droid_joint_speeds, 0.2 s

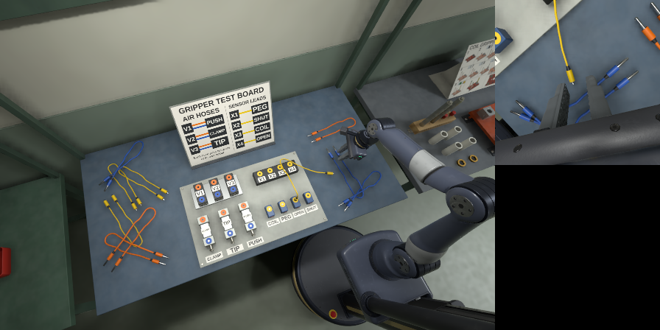R joints 0 25 84 14 66 -74, 515 51 156, 8 23 -97, 93 -36 -1, 25. Torso joints 438. Base. Camera 241 605 1086, 35 -16 -92, -34 -94 3

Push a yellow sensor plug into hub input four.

[-0.48, 0.09, -0.25, -0.85, 0.37, 0.81, 0.78, -0.001, 0.000, 0.000, 0.00]
